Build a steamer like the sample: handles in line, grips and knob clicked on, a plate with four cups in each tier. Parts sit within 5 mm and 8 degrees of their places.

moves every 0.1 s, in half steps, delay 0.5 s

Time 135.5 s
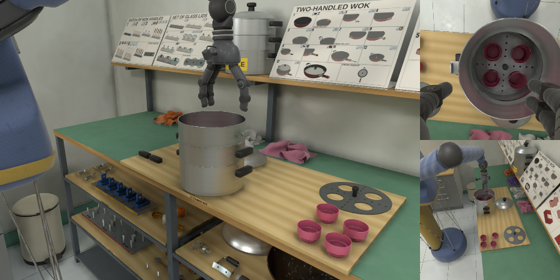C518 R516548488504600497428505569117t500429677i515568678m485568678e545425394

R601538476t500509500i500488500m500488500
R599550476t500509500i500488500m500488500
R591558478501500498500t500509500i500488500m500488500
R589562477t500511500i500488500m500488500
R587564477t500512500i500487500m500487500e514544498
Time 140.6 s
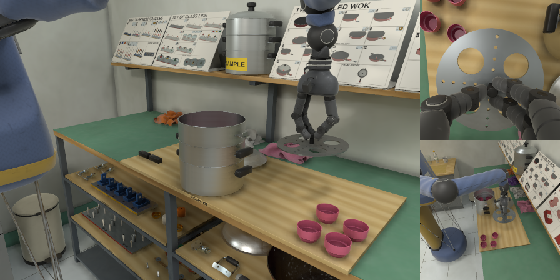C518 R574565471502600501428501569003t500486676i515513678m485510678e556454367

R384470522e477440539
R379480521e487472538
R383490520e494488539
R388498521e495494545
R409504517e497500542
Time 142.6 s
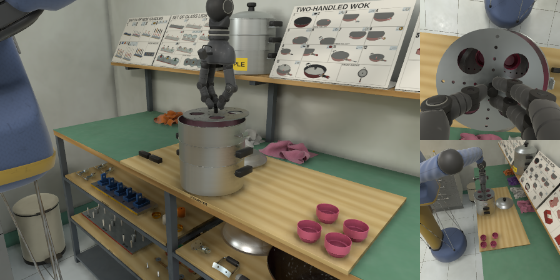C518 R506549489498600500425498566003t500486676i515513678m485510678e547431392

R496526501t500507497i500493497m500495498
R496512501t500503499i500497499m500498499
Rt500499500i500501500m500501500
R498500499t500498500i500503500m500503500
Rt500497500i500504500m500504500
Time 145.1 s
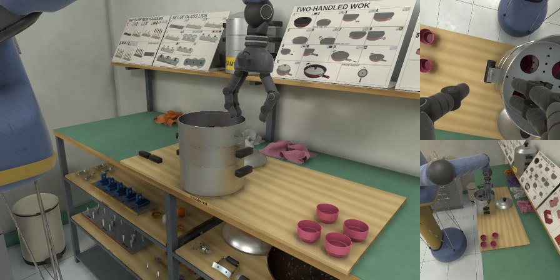C518 R532553470494600495419498558065t500456677i515543678m485543678e551435374

R570580442494492502500e512544489
R570578444496492501500e511544487
R570578444496492499500e511542493
R569578447496494499500e511542501
R555562459496494499500
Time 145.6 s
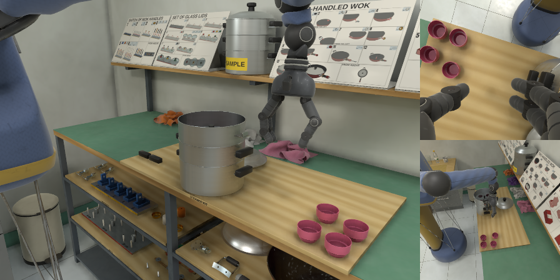C518 R555569452492599488414499551065t500455677i515543678m485543678e553443363

R539542469
R518520483499498498500
hold
R498498501
hold
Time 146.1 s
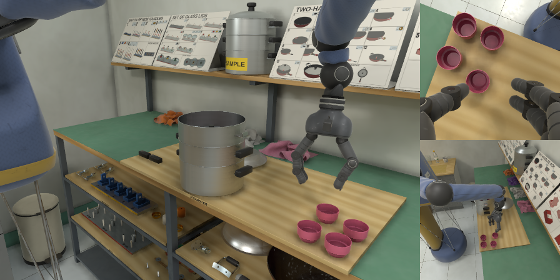C518 R575590437490598483411499545065t500455677i515543678m485543678e556453360

hold
hold
hold
hold
hold
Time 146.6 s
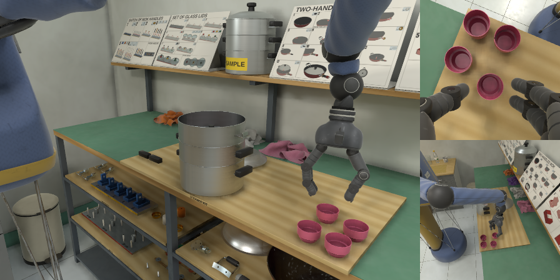C518 R579595434491598482410500544065t500455677i515543678m485543678e557457360

R498520501
R498544501e510552506
R498554499e510558506
R498550499t500504500i500496500m500496500
R496528501t500505500i500495500m500495500
R496506499t500505500i500495500m500495500
Rt500505500i500495500m500495500
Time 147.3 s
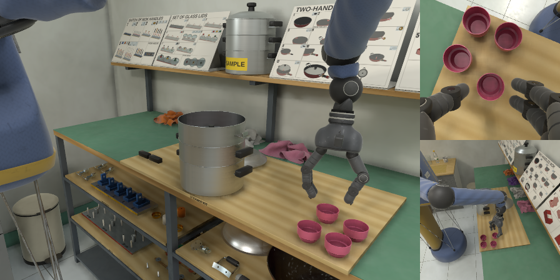C518 R579598434491598482410500544065t500455677i515543678m485543678e557458360

Rt500505500i500495500m500495500
Rt500502500i500498500m500498500
Rt500506499i500495499m500496499
Rt500502500i500498500m500498500
Rt500506499i500495499m500496499
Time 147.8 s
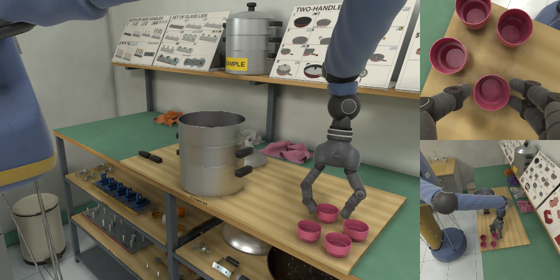C518 R579607434491598482410500544056t500460677i515539678m485539678e558466361

Rt500508498i500493499m500493499
R496492501
R493474504499498498500
R486454508t500505499i500495499m500496499
R463432518500494500500t500504499i500497499
R444418529500490500500t500503500m500498500
R431412537498488501500t500502500i500498500e493456514
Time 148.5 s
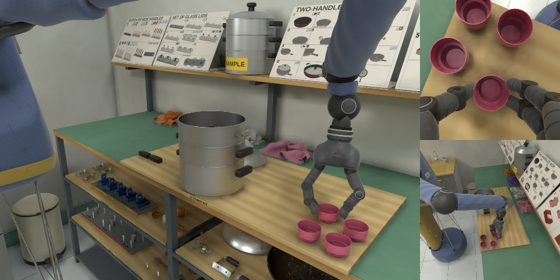C518 R579607434491598482410500544046t500465676i515534678m485534678e558466361

R424414543498488501500e493454527
R424416543499488502500i500499500m500498500e492456525
R424416541499488502500t500502500m500499500e491458529
R424416541499488502500e490456532
R422416543499486502500t500501500e489456536
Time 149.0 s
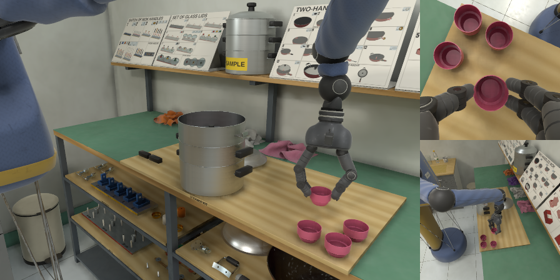C518 R572594438493598482408501540046t500465676i515533678m485534678e557460359

R422420543499486502500i500499500e487456538
R420422544499486502500e486456541
R415426547498486501500e485458547
R410434550498486501500m500499500e482452556
R405450554499484502500e462420574
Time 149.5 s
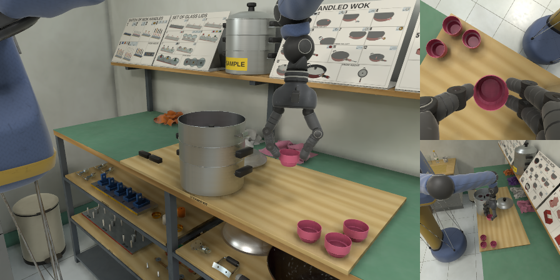C518 R553571449495598481404501529047t500465677i515534678m485534678e554446365

R401468557499482502500e450408585
R397482558499482502500e459440587
R402494552499484502500e476478581
R426508540501488502500e487500561
R453516525501492502500
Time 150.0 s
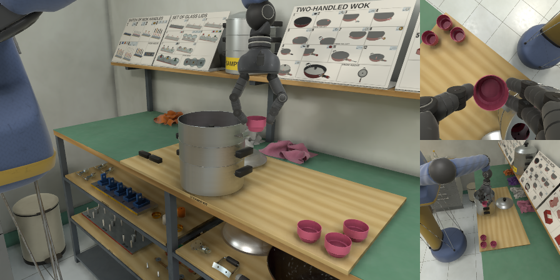C518 R531551462499598480401502515047t500464677i515534678m485534678e550432378

R476512510
R490502503
hold
hold
hold
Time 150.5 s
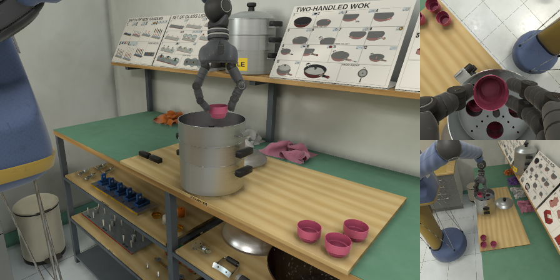C518 R507548476501598479400501500047t500464677i515534678m485534678e539418401

hold
R497514503
R495532503
R497548503
R496556501
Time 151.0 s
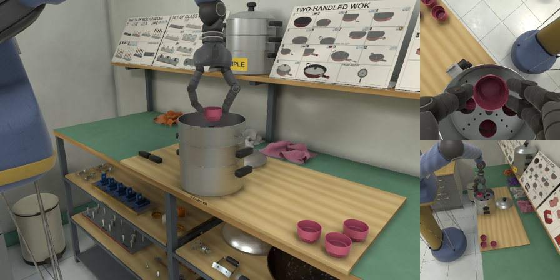C518 R504550477501598479400500498047t500464677i515534678m485534678e539419404

R496554499e512534515
R496546499e510528514
R496534499
R496524499t500501500i500499500m500499500
R496510501i500499500m500499500
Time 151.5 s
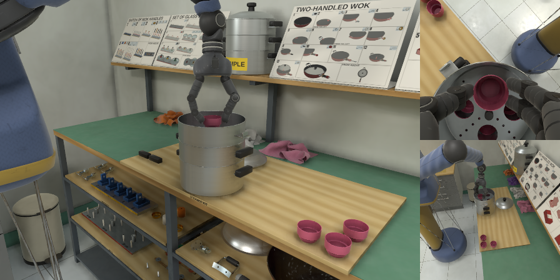C518 R504558478501598479400500499047t500464677i515534678m485534678e541423407

Rt500499500i500501500m500501500
Rt500498500i500502500m500503500
Rt500496500i500504500m500504500
Rt500495500i500505500m500506500
Ri500505500m500507500
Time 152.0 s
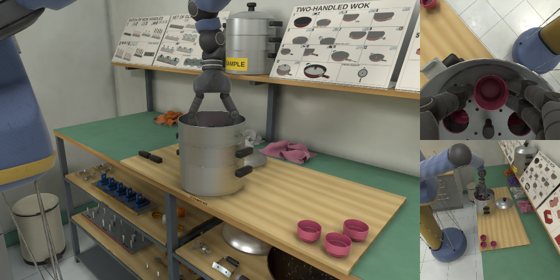C518 R503569478500598479400500498048t500464677i515534679m485534678e543431411

Rm500506500
Rm500505500
hold
R498494499
R498474499
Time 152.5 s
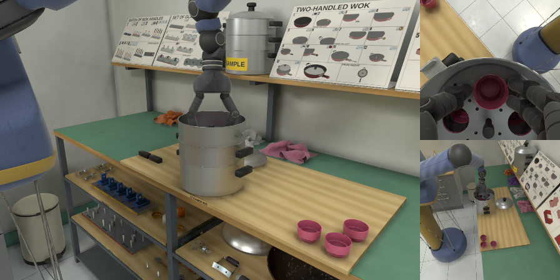C518 R504569478500598479400500498056t500460677i515538679m485538678e543431411

R498450499t500497499i500503499m500501500
R500420494502500499500e488454464
R510406483504500499500i500502500e489446441
R536434455508500500500t500499500m500499500e509472400
R560478429513500501500e529512366
R573508415515500500500e534534353
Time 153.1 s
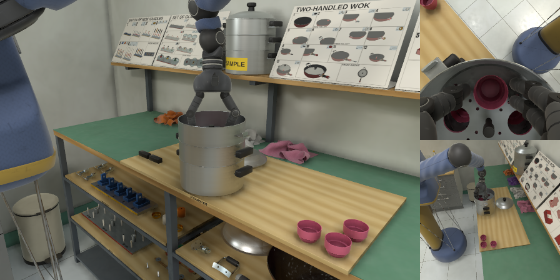C518 R504567478501598479400500498061t500458677i515541679m485543678e543430410

R573524415515500500500e528544354
R570536420515500500500e523556358
R564546421512500499500e518564365
R561556424512500499500e513574368
R560564429514500498500e507582368
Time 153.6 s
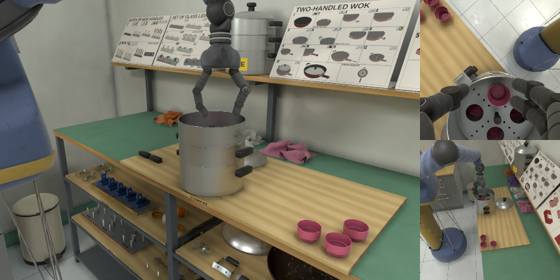C518 R511551469501599486400501498065t500455676i515543678m485543678e544421387

R560568429514500498500e498584372
R560568429514500498500e488582377
R561568426514500498500
R560566429514500498500
R560566429514500498500
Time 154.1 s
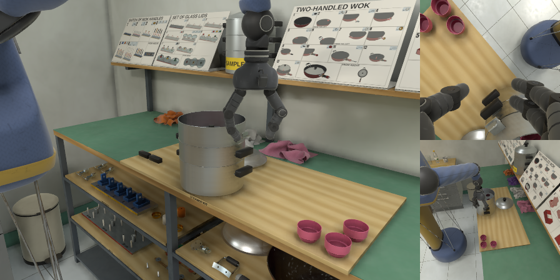C518 R531562447500600499400500498065t500455676i515543678m485543678e549437349

R558566431512500499500e462576396
R549554442510502497500e465566422
R533536460508502498500e472556439
R517518479506500498500
R506504492
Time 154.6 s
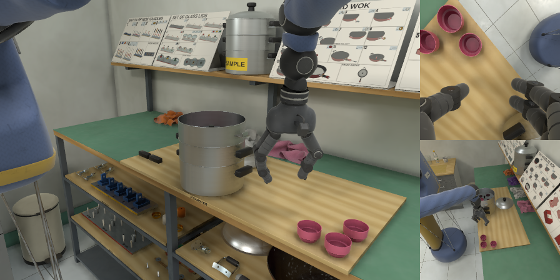C518 R549582427500599513400500498065t500455676i515543678m485543678e545459315

hold
hold
hold
R498520499
R498546499
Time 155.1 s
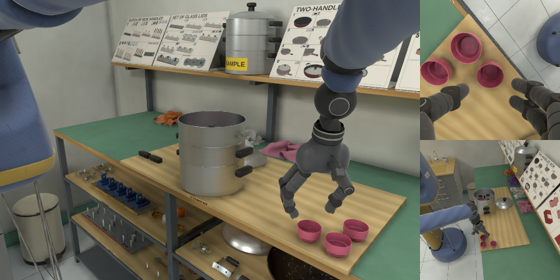C518 R561595414499598521400500498065t500455676i515543678m485543678e538475296

R498556499
R498548501t500504500i500496500m500496500
R498528499t500505500i500495500m500495500
Rt500505500i500495500m500495500
R496496499t500505500i500494500m500495500
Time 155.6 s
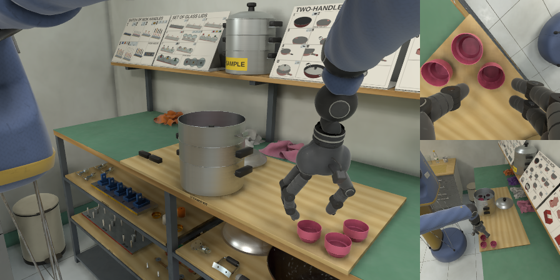C518 R561597413500598521400500498065t500455676i515543678m485543678e538476296

Rt500505500i500494500m500495500
Rt500501500i500499500m500499500
Rt500504499i500497499m500497499
Rt500508499i500494499m500494499
R498494499t500511498i500492498m500492499
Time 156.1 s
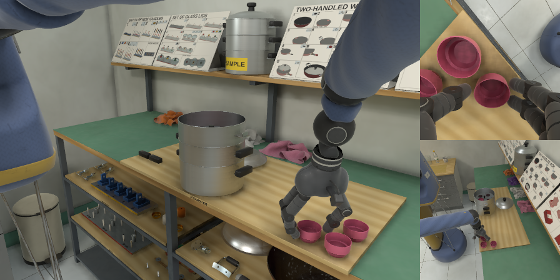C518 R561608413500598521400500498057t500459676i515539678m485539678e540477299

R496474499t500509498
R494448502i500492499m500492499e489508482
R492420510t500506499i500494499m500494499e489514480
R487402520t500504499i500496499m500496499e494510491
R472404543t500503499i500497499m500497499e509492520
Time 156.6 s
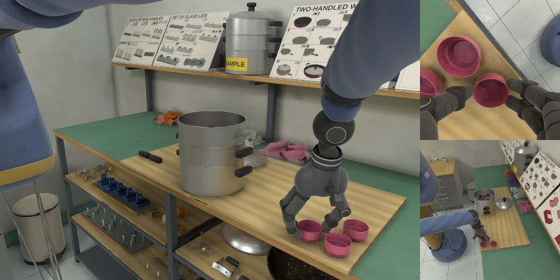C518 R561608413500598521400500498047t500464676i515534678m485535678e540477299

R458416567t500502500i500498500m500498500
R449422582t500502500m500499500
R445426583
R447428582
R447428580i500499500
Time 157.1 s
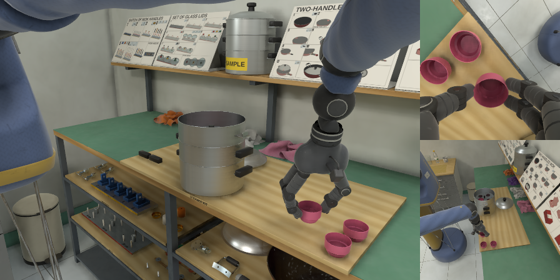C518 R560592415500598522400501498045t500465676i515533678m485533678e537479295

R447426580t500502500m500499500e526450576
R447428580t500501500e523446579
R447430580e518448584
R445434581m500499500e512444586
R444446585500500500500e510442593
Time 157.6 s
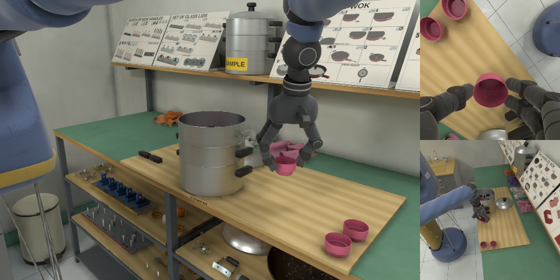C518 R547571435501598521400501498046t500464677i515533678m485533678e545469311

R442462587i500499500e509452599
R439478592e507462606
R438488597
R437492597m500499500
R435494598e498484612
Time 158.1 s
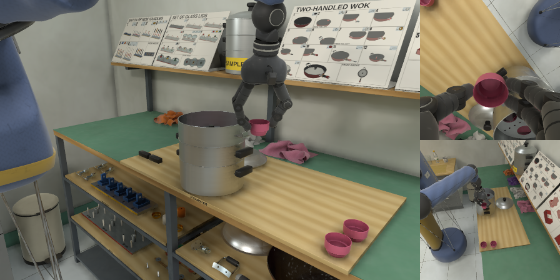C518 R533553458500598521400501498047t500464677i515534678m485534678e551453335

R434496596e492484612
R437498593e487490609
R453506572e490502581
R467514546e495510553
R483512521
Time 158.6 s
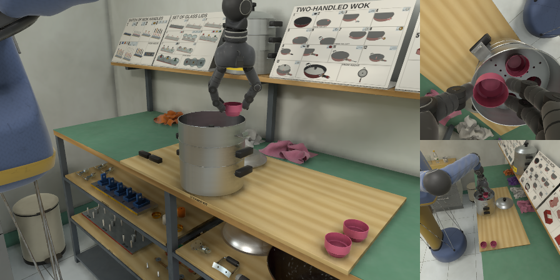C518 R517547484501598521400501498047t500464677i515534679m485534678e553442367

hold
hold
hold
hold
hold
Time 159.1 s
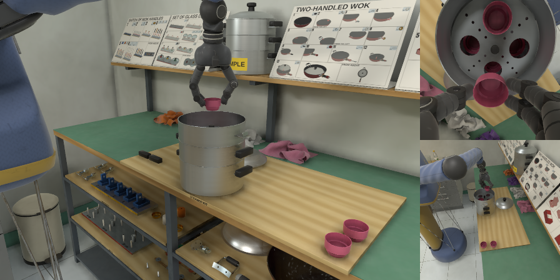C518 R504549505501598520400501498047t500464677i515534679m485534678e550438394

R494514502498500501500
R494534500498500499500
R496550501498500499500
R496558501
R496552499e508534508
